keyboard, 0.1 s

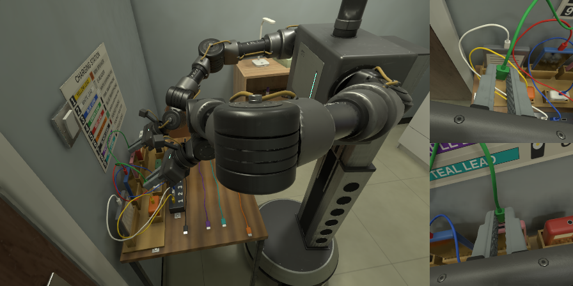R -341 532 633, -86 50 -13, -15 0 99, 11. L -201 459 397, -79 60 -9, -2 11 99, 15. Base. Camera 728, -3 63 77, 100 4 0

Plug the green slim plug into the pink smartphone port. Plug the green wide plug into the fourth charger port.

R> s1 x11 L> x15
